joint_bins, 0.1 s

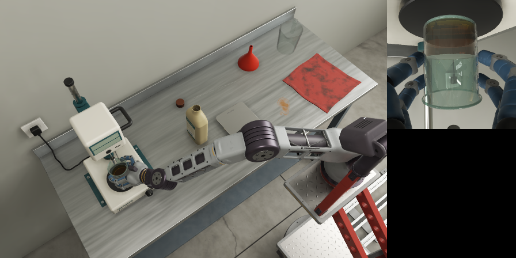R joints -63 62 66 83 -28 -154, 743 745 125, 75 44 -50, -50 86 0, 70, tips 18 -43 146, 18 43 146, -18 42 146, -18 -42 146. Torso joints 506. Base. Camera 97 792 1377, 43 -28 -86, -57 -82 -2

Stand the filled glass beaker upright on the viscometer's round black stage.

127 127 131 126 127 131 146 128 125 128 128 129 128 128 130 128 128 126 128 128 128 128 128
